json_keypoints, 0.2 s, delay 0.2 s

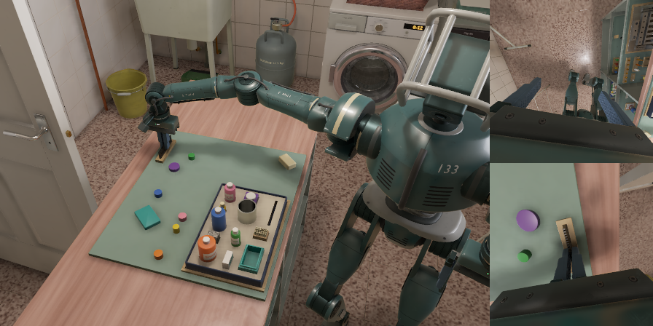R 197 -800 46, 0 0 -100, 34 -94 0, 5. L 363 206 278, 0 0 -100, 0 -100 0, 110. Base. Camera 962 113 1024, -59 -44 -68, -59 81 -1
{"right": {"points": [196.4, -800.1, 166.3, 192.4, -788.2, 46.3, 200.9, -811.7, 46.3]}, "left": {"points": [362.5, 205.8, 398.2, 362.6, 140.7, 278.2, 362.5, 270.7, 278.2]}, "base": [0.0, 0.0, 0.000]}

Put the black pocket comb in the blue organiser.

{"right": {"points": [196.4, -800.0, 174.7, 193.3, -790.3, 54.7, 200.2, -809.4, 54.8]}}
